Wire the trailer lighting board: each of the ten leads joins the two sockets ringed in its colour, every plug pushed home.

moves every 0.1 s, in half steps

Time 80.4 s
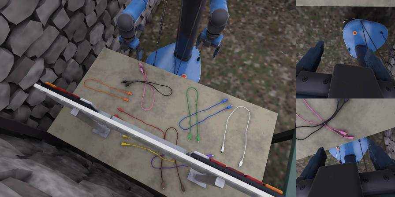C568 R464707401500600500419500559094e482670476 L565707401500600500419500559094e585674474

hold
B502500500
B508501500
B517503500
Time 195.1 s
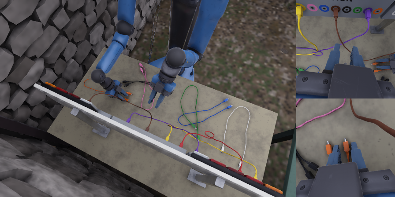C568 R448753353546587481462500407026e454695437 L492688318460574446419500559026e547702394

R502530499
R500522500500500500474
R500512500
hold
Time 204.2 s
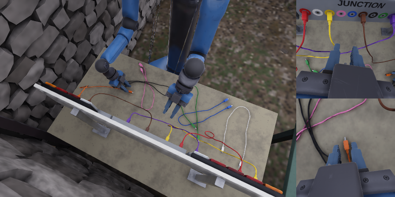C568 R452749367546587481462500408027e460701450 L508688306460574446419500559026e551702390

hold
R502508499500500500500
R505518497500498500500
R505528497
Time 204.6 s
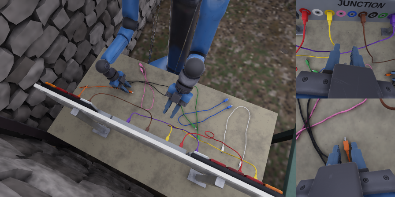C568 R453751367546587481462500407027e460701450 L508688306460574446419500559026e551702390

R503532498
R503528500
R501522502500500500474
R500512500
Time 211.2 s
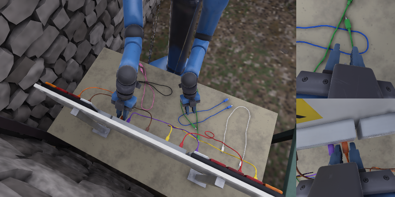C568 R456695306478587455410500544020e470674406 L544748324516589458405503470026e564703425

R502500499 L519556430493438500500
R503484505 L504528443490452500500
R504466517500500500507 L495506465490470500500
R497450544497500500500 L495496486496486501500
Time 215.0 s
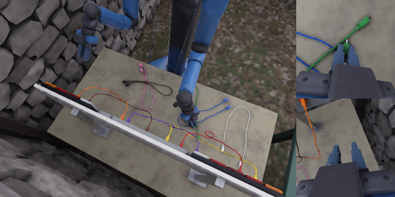C568 R403688383460574446419500559027e460702459 L548757310531587461421500438012e557704407

L501476526501524502500
L487464558508540501500
L469452585514550500500
R500498503 L448442593516550498500
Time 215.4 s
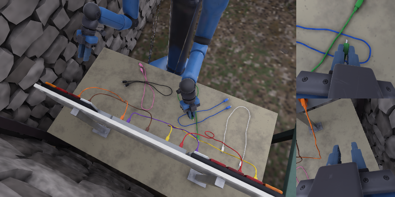C568 R403688383460574446419500559027e460702459 L544749324518590459406503466012e562704420

L429436584514546500500
L417428563510542500500
L412422542504540499500
L406416515500536503500
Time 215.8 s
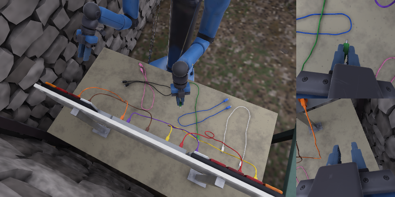C568 R403688383460574446419500559027e460702459 L526732336506591460400505497012e567703423

L403412490495532506500
L403412473493530507500
L401416464490528507500
L404418457489524505500
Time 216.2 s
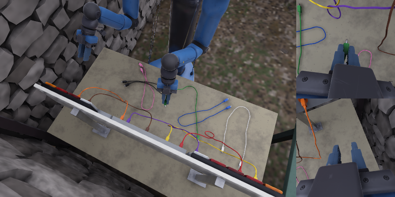C568 R403688383460574446419500559027e460702459 L504713330492589454402501519012e557704408

L406418454489524505500
L407422448490524507500
L410428441491524504500
L413444432491522504500
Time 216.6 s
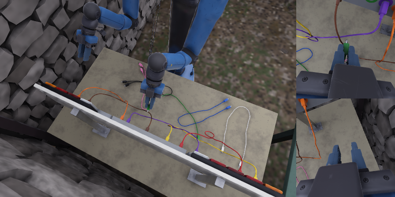C568 R403688383460574446419500559027e460702459 L484697317481585450407500536012e540701391

L420464424492520503500
L443488437494514502500
L472502456
L489506478498502501500
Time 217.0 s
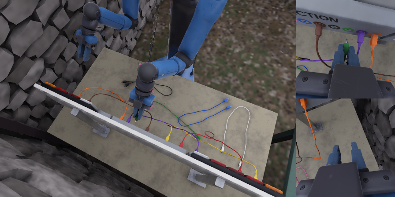C568 R403688383460574446419500559027e460702459 L473695305476583450410500544012e531695381

hold
hold
hold
hold
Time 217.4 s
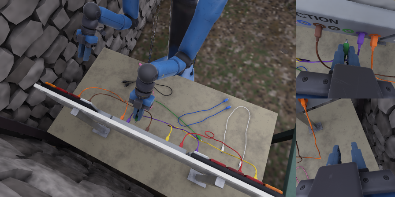C568 R403688383460574446419500559027e460702459 L473695305475583450410500544012e531695381

hold
hold
L498500494
L495500486502500499500
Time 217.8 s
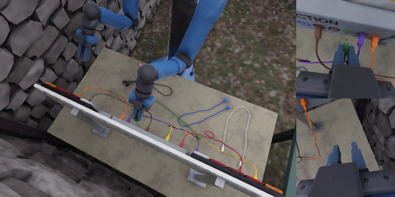C568 R403688383460574446419500559027e460702459 L473695304475583450410500544012e531695381

L493500483
L493500483
L492500486
L494498487
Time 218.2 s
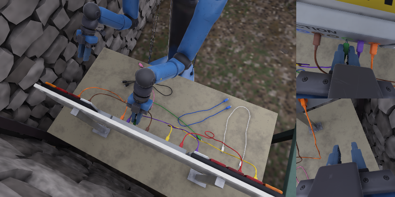C568 R403688383460574446419500559027e460702459 L471696301476583450410500544012e529694378

L494498487
L493498483498500501500
L491500480497500502500
L489502478
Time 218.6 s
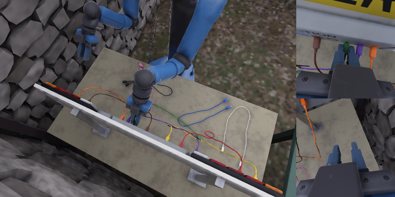C568 R403688384460574446419500559027e460702459 L471695299476583450410500544012e528693376

L489502474495500503500
L489502474
L489502474
hold
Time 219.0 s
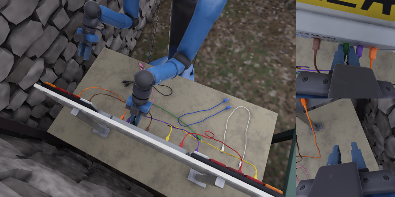C568 R404688385460574446419500559027e460702459 L470695299475583450410500544012e528692376

hold
R491504501 L493502483496500501500
R487504519 L497500492500500500500
R482504544 L499500498
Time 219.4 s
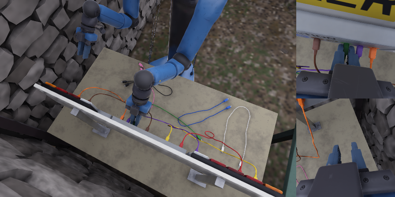C568 R402688387460574446419500559027e460703460 L470695299476584451410500544012e528692376

R477502568 L501500502
R476500581 L499500498
R478500579 L498500497500500500510
R484500558 L497500495500500500507
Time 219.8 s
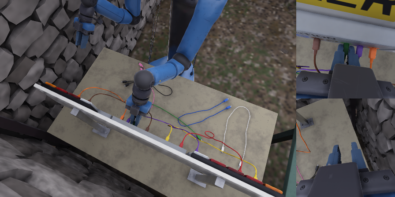C568 R397688402460574446419500559027e463704467 L470695299476584451410500544012e528692376

R489500532
R495500513
R498500504
R500500500
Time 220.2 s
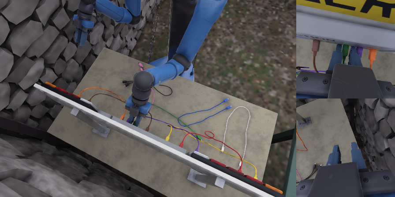C568 R396688407460574446419500559027e464704468 L470695298476584451410500544019e528692376

hold
hold
L501496502
L504484509
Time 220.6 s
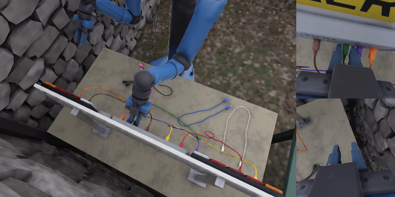C568 R396688407460574446419500559027e463704468 L470694299476584451410500544019e528692376

L512470521500498500512
L535472546498492501500
L558486569500486500500
L576518576502484499500
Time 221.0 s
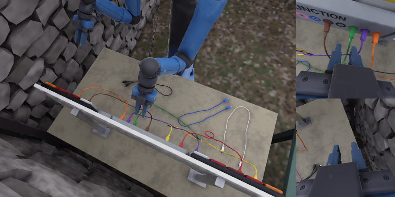C568 R396688407460574446419500559027e463704468 L479690310479583449407500538028e531695381

L582548572503484498500
L585568565504482495500
L583574559504482495500
L582578557504482495500
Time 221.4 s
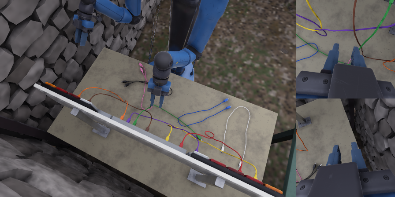C568 R396688407460574446419500559027e463704468 L495703322486585449404501527031e546703398

L584580553504482495500
L585580551505482494500
L584582546505482494500
L583586537504480495500
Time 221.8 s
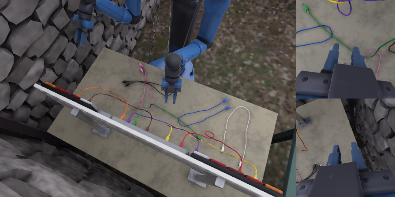C568 R396688407460574446419500559027e463704468 L516723334498587451401505512031e564704416

L583588527501478494500
L583588507498476494500
L581586482497474495500
L574580453493470497500
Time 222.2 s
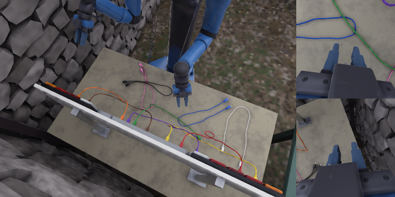C568 R396688407460574446419500559027e463704468 L534742334511586450401508493031e571701429

L567568426487470499500
L559554407483470500500
L553538394481470501500
L545518387478472501500
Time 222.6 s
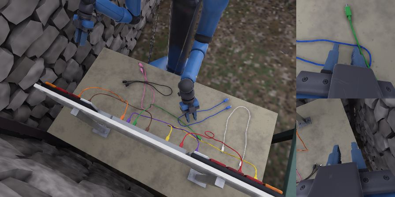C568 R396688407460574446419500559027e463704468 L547754313522580444405505470031e563703423

L538502390478474501500
L525494414482480503500
L514492444488488501500
L505492472493494500500
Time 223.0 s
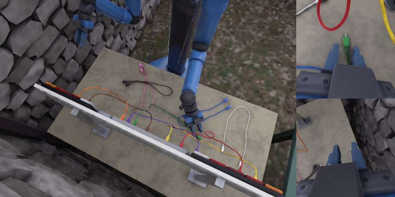C568 R396688407460574446419500559027e463704468 L552753298529573439409501458031e558704410

hold
hold
hold
L505504487
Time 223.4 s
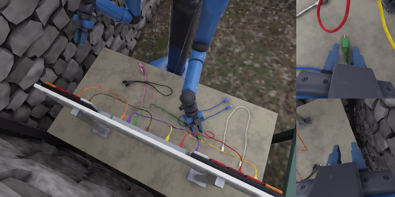C568 R396688407460574446419500559027e463704468 L552753297529573438410500457031e558704410

L513508476
L513512476
L507516483
L505514489
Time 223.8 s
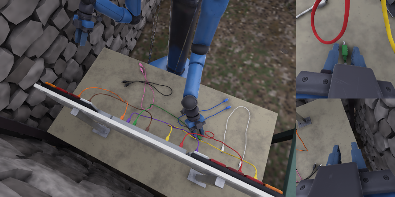C568 R396688407460574446419500559027e463704468 L554756292529573438410500457031e557704406

L503510498500500500469
hold
L500500500
hold
hold
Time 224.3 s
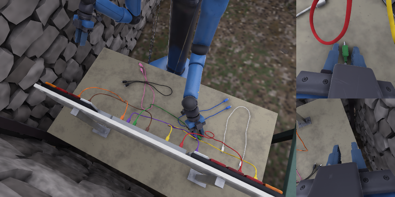C568 R396688407460574446419500559027e463704468 L555757292529573438410500457031e557704405

hold
hold
hold
hold
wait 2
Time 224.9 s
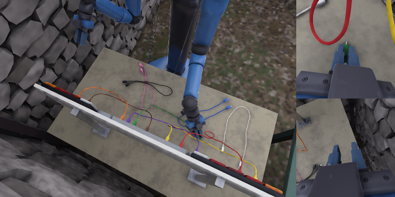C568 R396688407460574446419500559027e463704468 L554757292529573438410500457012e557704405

L492488513505506497500
L483480532511512492500
L476484571521518492500
L470490604529522492500
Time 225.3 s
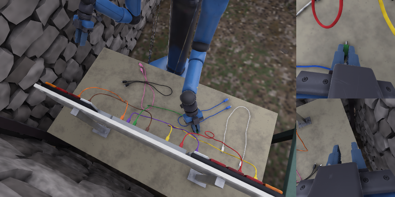C568 R396688407460574446419500559027e463704468 L550754303527578444406509467012e558704410

L462494620531522495500
L451494618530520501500
L432488604527520503500
L412480591523520506500
